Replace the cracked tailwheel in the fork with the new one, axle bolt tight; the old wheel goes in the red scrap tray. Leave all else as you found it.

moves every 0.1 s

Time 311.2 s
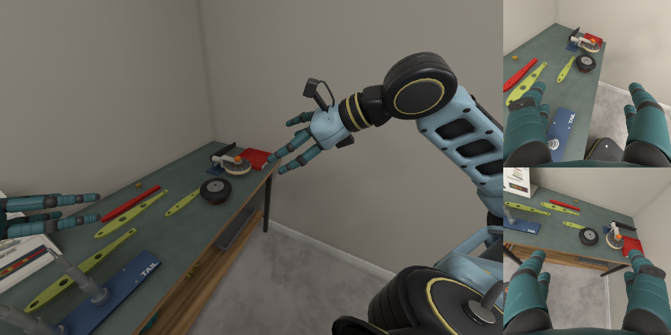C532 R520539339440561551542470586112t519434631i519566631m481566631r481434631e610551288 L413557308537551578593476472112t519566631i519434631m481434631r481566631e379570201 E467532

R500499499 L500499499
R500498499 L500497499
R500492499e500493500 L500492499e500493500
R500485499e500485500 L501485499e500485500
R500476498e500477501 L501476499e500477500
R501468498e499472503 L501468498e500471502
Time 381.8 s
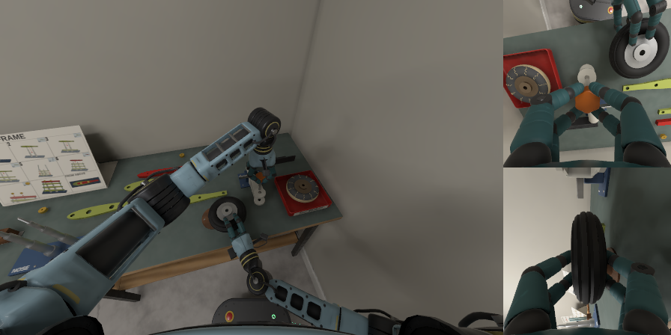C548 R482650318455509589504600492031t519478629i519525631m481524631r481478630e569618237 L508616345500600500400500492005t520510629i519488630m481488629r481513630e450577297 E500548

R544494492504511502500
R534496496503508502500
R521496499
hold
hold
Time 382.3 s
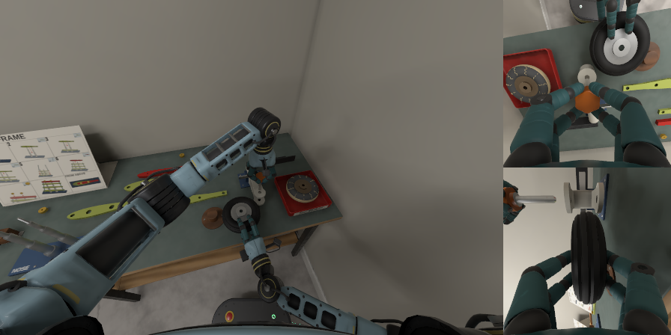C548 R493649317463506593502600494031t519478629i519525631m481524631r481478630e575617232 L508616345500600500400500492005t520510629i519488630m481488629r481513630e450577297 E500548

hold
hold
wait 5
R512498501501500499500
R525498504501500498500
R537498508
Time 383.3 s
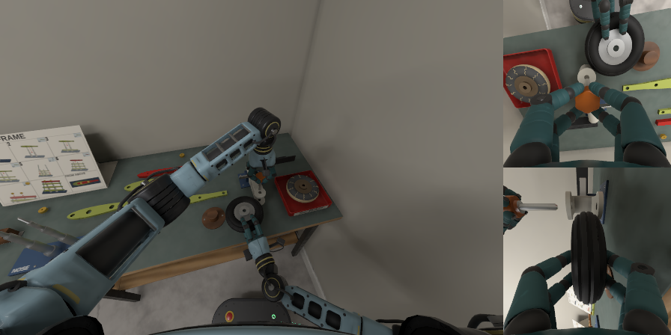C548 R497649317463507593503600494031t519478629i519525631m481524631r481478630e578616232 L508616345500600500400500492005t520510629i519488630m481488629r481513630e450577297 E500548

R541497510
R542497512501500499500t499530486i500453469m500453469
R540498513
R532497513
R522498511
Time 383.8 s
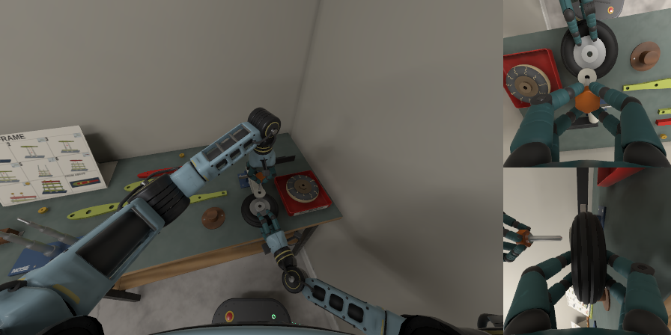C548 R512649322463508592505600494030t518478629i519524631m481525631r481478630e589611233 L508616345500600500400500492005t520510629i519488630m481488629r481513630e450577297 E500548

hold
R505498503
hold
hold
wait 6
R499498500502500501500
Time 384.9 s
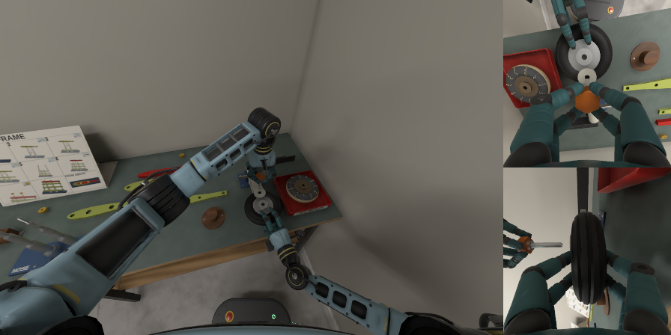C548 R514649324463508593505600494030t518478629i519524631m481525631r481478630e591610234 L508616345500600500400500492005t520510629i519488630m481488629r481513630e450577297 E500548

R499498502502500502500
R499498504
R498498506
R497498506
R497498507t501529487
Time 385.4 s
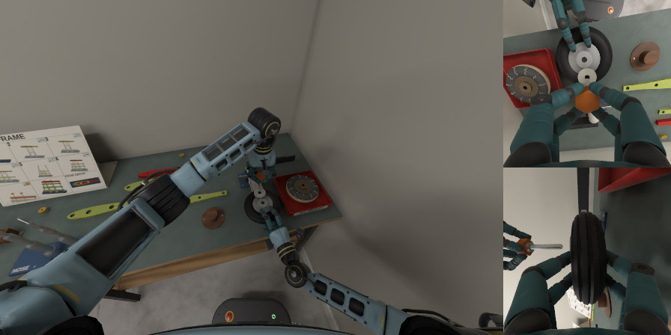C548 R514649326463506593503600495030t518478629i519524631m481525631r481478630e590611236 L508616345500600500400500492005t520510629i519488630m481488629r481513630e450577297 E500548

hold
hold
hold
hold
R497498507
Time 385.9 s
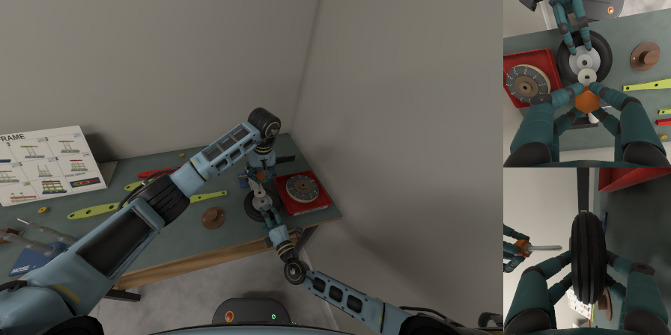C548 R513650327463506593503600495031t519478629i519524631m481524631r481478630e589611236 L508616345500600500400500492005t520510629i519488630m481488629r481513630e450577297 E500548

R495498514
R493498521
R493497523
R494498518
R496498512
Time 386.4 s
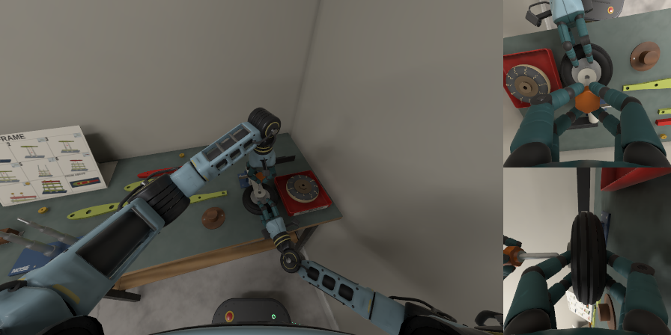C548 R511650335463506593503600495030t519478629i519524631m481524630r481478630e586612241 L508616345500600500400500492005t520510629i519488630m481488629r481513630e450577297 E500548

hold
R499498502
hold
hold
hold
L499505498
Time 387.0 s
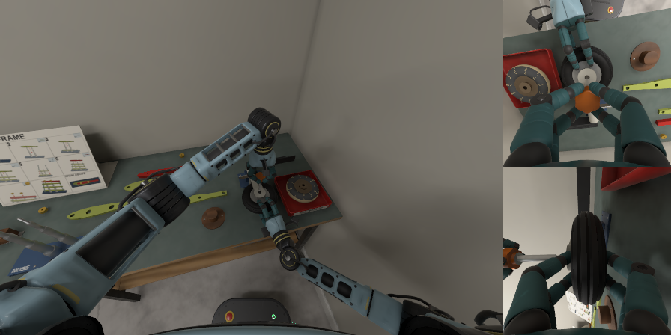C548 R511650336463506593503600495030t519478630i519524631m481524630r481478630e585613242 L508616345500600500400500492005t520510629i519488630m481488629r481513630e450577297 E500548

L499510498
L499514499
L499513499
L499511499
L499509498
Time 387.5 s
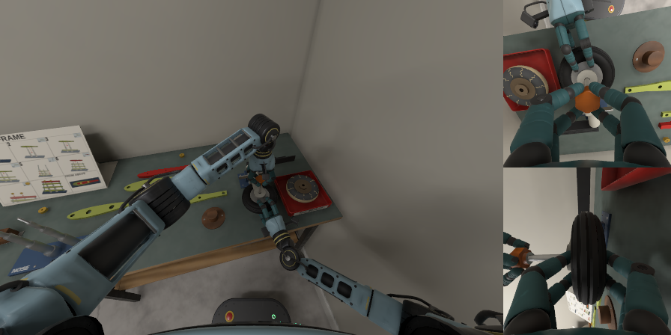C548 R511650336463506593503600495030t519478630i519524631m481524630r481478630e585613242 L508621345500600500400500492005t520510629i519488630m481488629r481513630e450579296 E500548

L499509498
L499508498
L499508499
L499507499
L499505499
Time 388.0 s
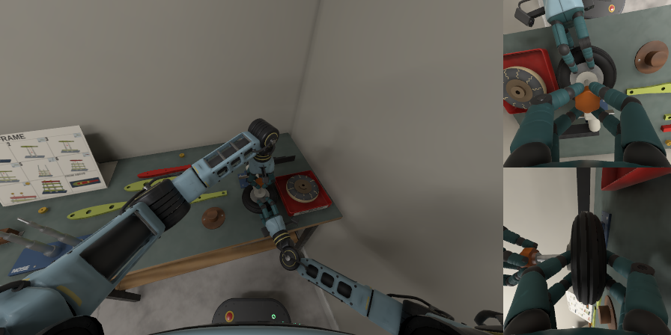C548 R511650336463506593503600495030t519478630i519524631m481524630r481478630e585613242 L508624345500600500400500492005t520510629i519488630m481488629r481513630e450580296 E500548

hold
hold
hold
hold
R499500499t500515495i500472488m500473488r500526489 L499506498
Rt500501500i500501500m500501500r500501500 L499514498
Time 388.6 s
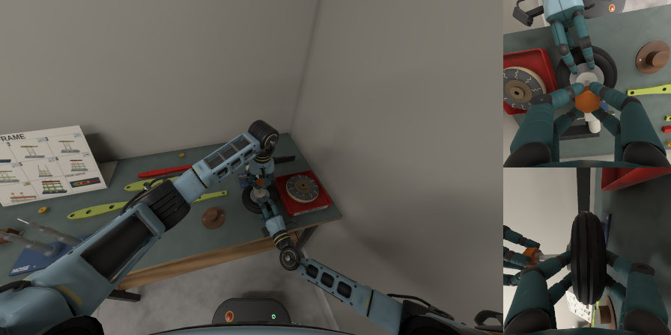C548 R511650336463506593503600495031t519477630i519525631m481525631r481477630e585613242 L508626345500600500400500492005t520510629i519488630m481488629r481513630e450581295 E500548

Rt500498500i500502500m500502500r500498500 L499520499
Rt500496500i500504500m500504500r500496500 L499522499
Rt500489500i500509500m500509500r500488500 L499520499
Rt500486501i500511500m500512500r500485500 L499517499
Rt500490501i500508500m500508500r500489500 L499514499
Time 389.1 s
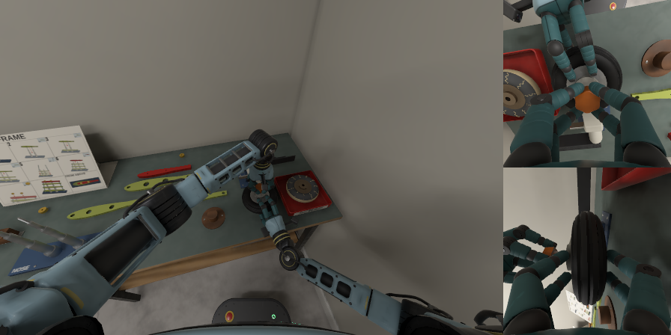C548 R511650336463505593503600496053t519465630i519535631m481535631r481466631e585613242 L508633345500600500400500492005t520510629i519488630m481488629r481513630e450583294 E500548

Rr500495500 L499512499t498491496i500519491m500517491r500480490
Lt498494498i500515494m500513494r500484493
L499504499i500515493
Lt498492497i500517492m500515493r500482492
Lt498491495i500519490m500518491r500480490
Lt498489495i500521489m500520490r500478489
Lr500477488
Lt498488495i500523488m500522489r500476487
Lt498488494i500524487m500523488r500475486
R500499498 L499501499500504500500
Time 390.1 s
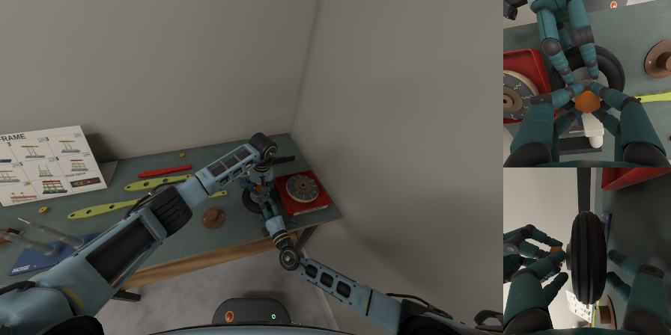C548 R511650336463505593503600496058t519463631i519537631m481537631r481463631e585613242 L508636345500600500400500492005t520509629i519488630m481488629r481513630e451584294 E500548

R503499490499500500500 L499501499500522500500i500523487m500522488r500476487
R507499481 L499501499500544500500
R510500474498500500500 L499501499500562500500
R511500470 L499501499500571500500
R511500469498500500500 L499501499500574500500t498488494i500524487m500523488r500475486
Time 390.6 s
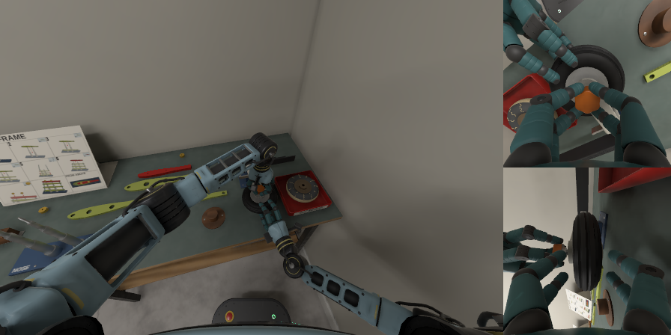C548 R514650330463507593503600494058t519463631i519537631m481537631r481463631e589611238 L508636345500600500410500543005t520509628i519488630m481488629r481513630e449582295 E500548

R511499469498500499500 L499501499500576500500
R510497472495500498500 L499501499500576500500
R507495475492500497500 L499501500500576500500e498494503
R505493479488500495500 L499501500500576500500
R503491482486500494500 L499501500501577500500
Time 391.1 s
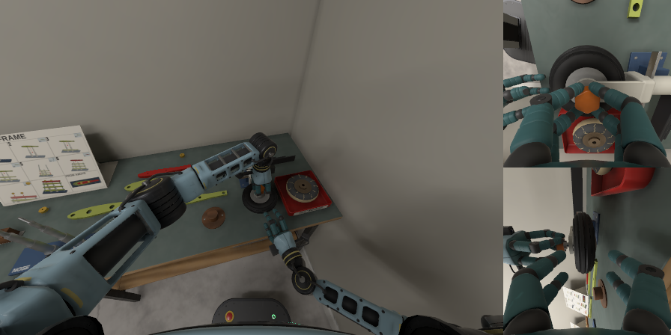C548 R518649320463516592506599486058t519463631i519537631m481537631r481463631e595608231 L508636345500600500487500599005t520509628i519488630m481488629r481512630e448578297 E500548

R501490483484500494500 L499501500501577500500
R500489484483500494500 L499501500501577500500
R500489484483500493500 L499501500500576500500
R500490484483500493500 L500500500500576501500
R500490484483500493500 L500500499500576500500
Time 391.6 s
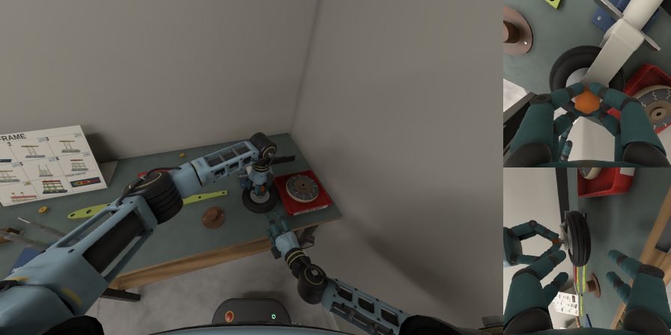C548 R518645314466538586514593465058t519463631i519537631m481537631r481463631e600604229 L508636345500600500577500564005t520509628i519488630m481488629r481512630e447575299 E500548

R499491484483499493500 L500500499501577500500
R500493487487499495500 L500500499500577500500
L500500499501576500500
L500500499500576500500
L500500499500576500500e500497500
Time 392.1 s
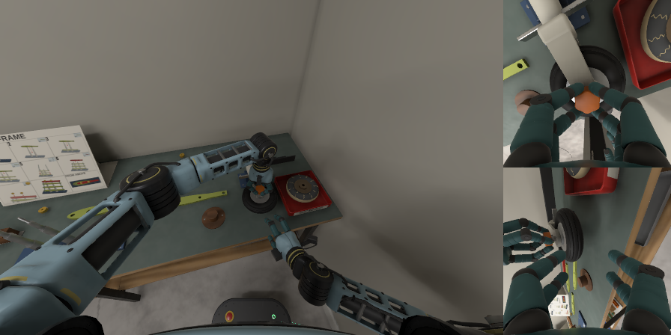C548 R519643309468553579519585451058t519463631i519537631m481537631r481463631e603602232 L508636345500600500595500470005t520509628i519488630m481488629r481512630e446572300 E500548

L500500499500576500500
L500500499500576500500
L500500499500576500500
L500500499500576500500
L499500499500576500500
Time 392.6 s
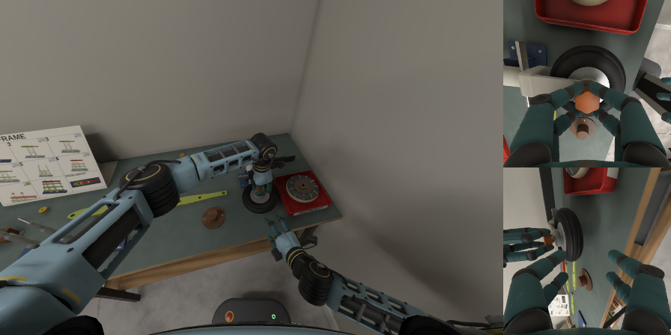C548 R518644309468553579519585451058t519463631i519537631m481537631r481463631e603602232 L508636345500600500525500403005t520509628i519488630m481488629r481513630e447571300 E500548

L499500499500572500500t499488494i500523487m500522488
L499500499500555500500t499493497i500516492m500515492r500482491
L499500499500534500500t499504501i500502499m500501499r500497498
L499500499500517500500t499512502i500491501m500491501r500508501
Lt499513503i500490502m500490502r500510501
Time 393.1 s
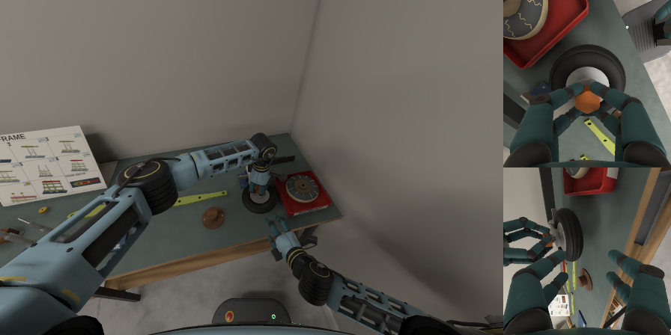C548 R518644309468553579519585451058t519463631i519537631m481537631r481463631e603602232 L508636345500600500459500409010t520513629i519486630m481486629r481514630e446569301 E500548

Lt499512502i500489501m500489502r500510501
Lt499505501i500493501m500494501
Lt499501500i500498500m500498500r500502500
Lt499499500
Lm500501500r500499500
Lt500499500i500501500
R499500499 Lr500499500
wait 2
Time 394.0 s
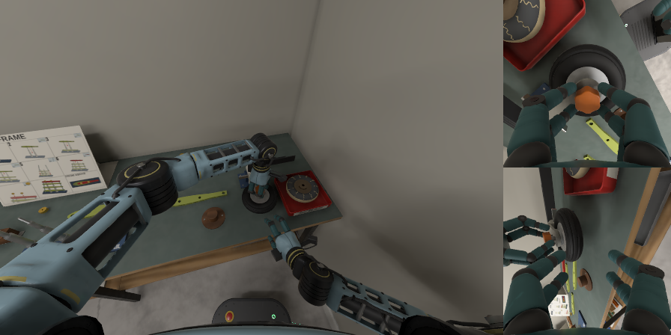C548 R518644309468553579519585451058t519463631i519537631m481537631r481463631e603602231 L508636345500600500457500410028t519522631i519478631m481478631r481522631e446569301 E500548

R499500499 L499499499500477499500
L499499499500455499500
L499499499500436500500
R499500499 L499499499500428500500
L499499499500425500500e501508497
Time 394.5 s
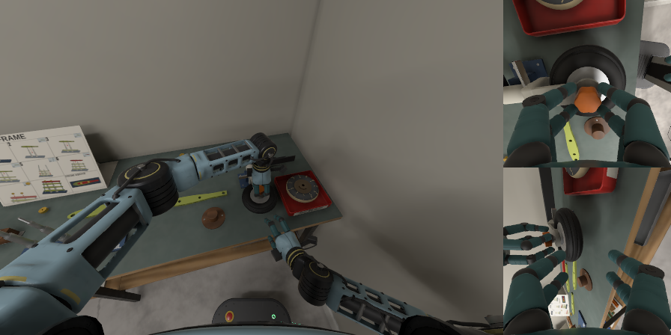C548 R518644309468553579519585451058t519463631i519537631m481537631r481463631e603602231 L508636345500600500519500402028t519522631i519478631m481478631r481522631e446570300 E500548

L500499498500424500500
L499500498500424500500
L499499499500424500500
L499500499501424500500
L499500499501424500500
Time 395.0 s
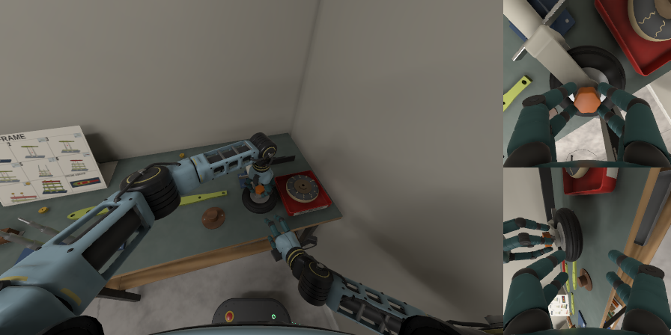C548 R518644309468553579519585451058t519463631i519537631m481537631r481463631e603602231 L508636345500600500593500464028t519522631i519478631m481478631r481522631e447573299 E500548

L499499499501424500500
L499499499500424500500
L499499499500424500500
L500499498500424499500
L500499498500424500500e503510495
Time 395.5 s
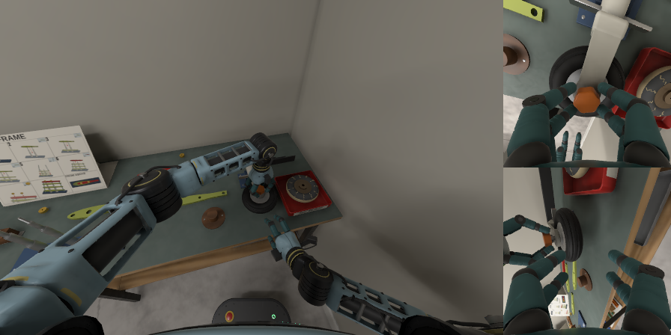C548 R518644309468553579519585451058t519463631i519537631m481537631r481463631e603602231 L508636345500600500580500559028t519522631i519478631m481478631r481522631e447575299 E500548

L499499499500424500500
L499500499500424500500
L499500499500424500500
L499500499500424500500
L499499499500423500500
